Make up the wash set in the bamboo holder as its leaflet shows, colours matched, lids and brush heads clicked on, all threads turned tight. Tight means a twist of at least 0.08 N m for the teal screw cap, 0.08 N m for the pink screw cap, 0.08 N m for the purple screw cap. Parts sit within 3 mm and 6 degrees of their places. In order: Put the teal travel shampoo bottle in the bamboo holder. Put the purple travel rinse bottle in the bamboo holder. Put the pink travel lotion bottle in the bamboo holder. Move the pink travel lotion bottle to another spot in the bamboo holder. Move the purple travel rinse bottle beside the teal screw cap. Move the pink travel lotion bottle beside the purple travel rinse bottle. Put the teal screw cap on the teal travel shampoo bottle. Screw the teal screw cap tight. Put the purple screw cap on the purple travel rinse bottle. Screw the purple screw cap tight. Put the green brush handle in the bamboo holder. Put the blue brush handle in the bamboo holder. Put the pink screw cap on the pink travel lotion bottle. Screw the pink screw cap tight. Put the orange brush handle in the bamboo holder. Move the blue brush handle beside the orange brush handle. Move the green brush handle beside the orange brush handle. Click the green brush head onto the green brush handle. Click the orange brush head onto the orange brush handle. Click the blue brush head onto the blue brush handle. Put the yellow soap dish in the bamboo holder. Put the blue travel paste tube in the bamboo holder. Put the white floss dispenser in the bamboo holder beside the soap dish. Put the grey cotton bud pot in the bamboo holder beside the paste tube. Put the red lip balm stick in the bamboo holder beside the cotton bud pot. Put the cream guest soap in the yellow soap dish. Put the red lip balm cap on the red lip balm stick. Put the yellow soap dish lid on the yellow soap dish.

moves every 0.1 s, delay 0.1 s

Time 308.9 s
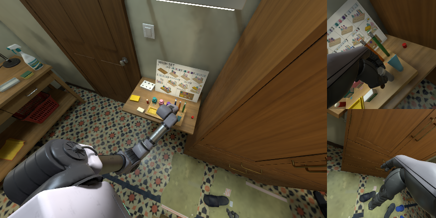C560 R577694194500600500571500570096t515488623i526605624m505606625r484606622l460602603e506635117 L519692346502600500443501418019t515471624i522437625m505437625r488457556l472460551e457654262 E545560

L500506500
L500506500
L500506500
L500505500
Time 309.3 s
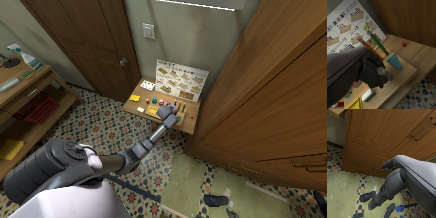C560 R577694194500600500571500570096t515488623i526605624m505606625r484606622l460602603e506635117 L519694346502600500443501418019t515471624i522437625m505437625r488457556l472460551e456654262 E545560

L500505500
L500504500
hold
hold
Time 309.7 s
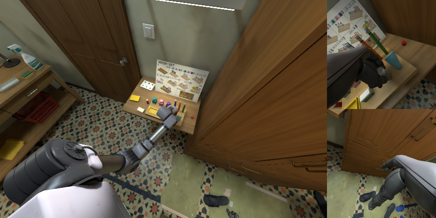C560 R577694194500600500571500570096t515488623i526605624m505606625r484606622l460602603e506635117 L520696346502600500443501418019t515471624i522437625m505437625r488457556l472460551e456654262 E545560

Lt501489497i500506498m500505498
Lt500496499i500502499m500502499
Lt500501500i500499500m500499500
hold
Lt500501500i500499500m500499500
Li500499500m500499500
Lt500503500i500497500m500497500
Lt500506500i501493500m500493500r500501503l500501502
Lt500505500m500494500r500501505l500501504
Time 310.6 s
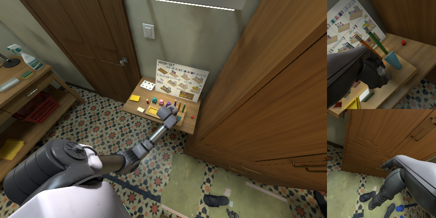C560 R577694194500600500571500570096t515488623i526605624m505606625r484606622l460602603e506635117 L519696346502600500443501418026t515475624i522434625m505434625r488457556l472460551e456654262 E545560

Lt500501500r500501505l500501504
L500498500i500499500r500501505l500501505
L499488500r500501505l500501504
L496477502t500498500i500502500m500502500r500501505l500501504
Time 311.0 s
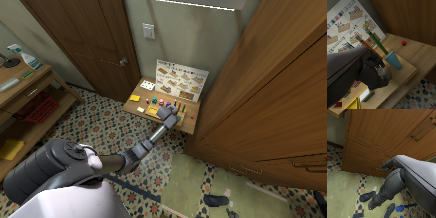C560 R577694194500600500571500570096t515488623i526605624m505606625r484606622l460602603e506635117 L519695346502600500443501418034t515477624i523429625m505429625r489459562l473461557e456654262 E545560

L484473512t500497500r500501502l500501502
L469476524t501493499i500504499m500503499r500500499l500500499
L456483534500500501500t501500500i500501500m500501500r500500501l500500501
L450488538t500501500r500500501l500500501
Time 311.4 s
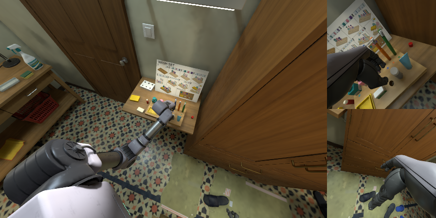C560 R577694194500600500571500570096t515488623i526605624m505606625r484606622l460602603e506635117 L511685353502600500443502418026t515473624i522432625m505432625r489460565l473462558e451654267 E545560

L450492538
L450492538500500501500
L449493539
L450495539
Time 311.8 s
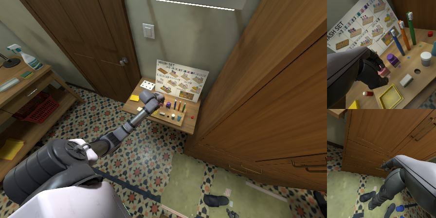C560 R577694194500600500571500570096t515488623i526605624m505606625r484606622l460602603e506635117 L490682368501600500443501418029t515475624i522431625m505431625r489460566l473462560e429649283 E545560

L450500539
L451506537
L459517531500500501500
L470525523
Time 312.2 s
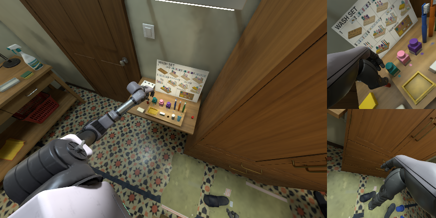C560 R577694194500600500571500570096t515488623i526605624m505606625r484606622l460602603e506635117 L470683384501600500443500418029t515475624i522431625m505431625r489460566l473462560e411638296 E545560

L484527513
L493523506
L498515501
L500507500
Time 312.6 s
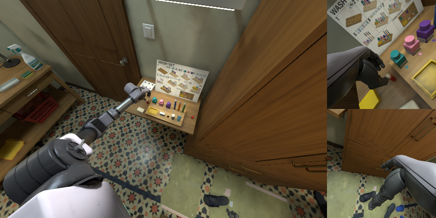C560 R577694194500600500571500570096t515488623i526605624m505606625r484606622l460602603e506635117 L464693389500600500443500418029t515475624i522431625m505431625r489460566l473462560e411636298 E545560

hold
hold
L500500500
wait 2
L500506500
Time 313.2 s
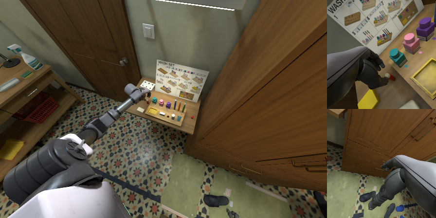C560 R577694194500600500571500570096t515488623i526605624m505606625r484606622l460602603e506635117 L464694389500600500443500418029t515475624i522431625m505431625r489460566l473462560e412637298 E545560

L501513500
L501518499
L501518500
L500516500
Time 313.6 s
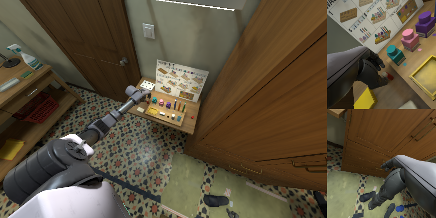C560 R577694194500600500571500570096t515488623i526605624m505606625r484606622l460602603e506635117 L464699389500600500443500418029t515475624i522431625m505431625r489460566l473462560e414639297 E545560

L499513500i500502500m500502500
L500509500t500496500i500505500m500505500
L500505500m500505500
L500502500i500505500m500505500
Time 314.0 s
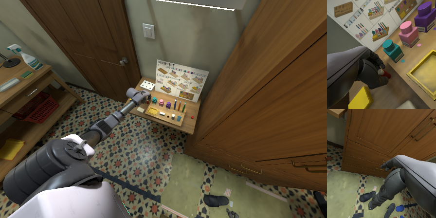C560 R577694194500600500571500570096t515488623i526605624m505606625r484606622l460602603e506635117 L464704389500600500443500418024t515473624i522434625m505435625r489460566l473462560e417640297 E545560

Lt500497500i500505500m500505500
Lt500497500i500505500m500505500
Lt500497500i499505500m500505500
Lt500501500i499506500m500505500
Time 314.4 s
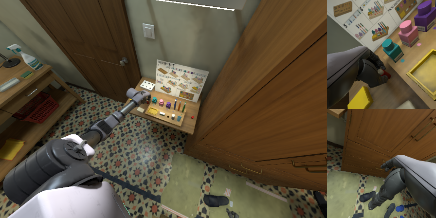C560 R577694194500600500571500570096t515488623i526605624m505606625r484606622l460602603e506635117 L464704389500600500443500418015t515470624i522440626m505440626r489460566l473462560e417640296 E545560

Lt500497499i500502499m500502499l500500499
Lt501489497i500503498m500503498r500500498l500500498
Lt502481494i500505497m500505496r500500497l500500497
L500498500i499507498m500506497r500500497
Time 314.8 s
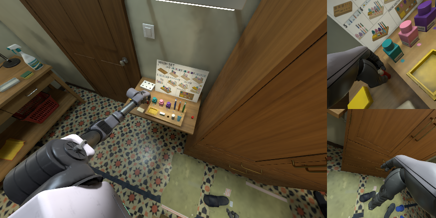C560 R577694194500600500571500570096t515488623i526605624m505606625r484606622l460602603e506635117 L464704389500600500443500418012t515469624i521441625m505442625r489460565l473462558e417640296 E545560

L500488500t501485495i499509497m500508496r500500497l500500498
L501475498t501486496r500500497l500500498
L505461490r500500497l500500498
L509455479m500508497r500500497l500500498
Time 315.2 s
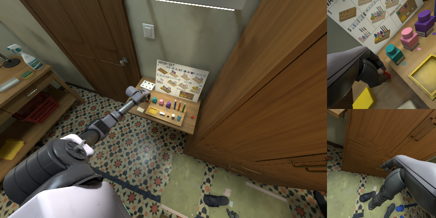C560 R577694194500600500571500570096t515488623i526605624m505606625r484606622l460602603e506635117 L464697388500600500443500418011t515468624i521441625m505442625r489460561l473462556e414639297 E545560

L517462465500500499500
L523475453t501485495m500507497r500499497l500499498
L529488446
L534496445
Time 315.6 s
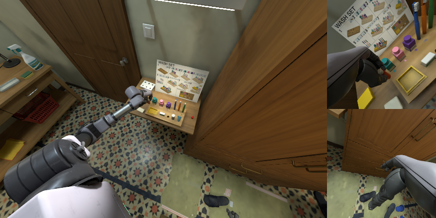C560 R577694194500600500571500570096t515488623i526605624m505606625r484606622l460602603e506635117 L471683373500600501443501418011t515468624i521441625m505442625r488459558l473462553e405638291 E545560

L542500451t502485495r500499499l500499498
L549501459
L556501472500500499500
L558503484
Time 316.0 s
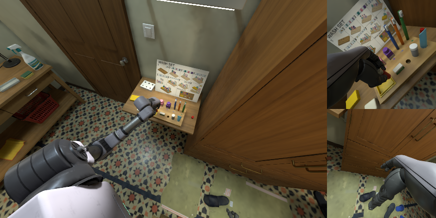C560 R577694193500600500571500570096t515488623i526605624m505606625r484606622l460602603e506635117 L489683354501600501443501418011t515468624i521441625m505442625r488458556l472461551e419650275 E545560

L552513492
L542522496
L524525497
L510522499
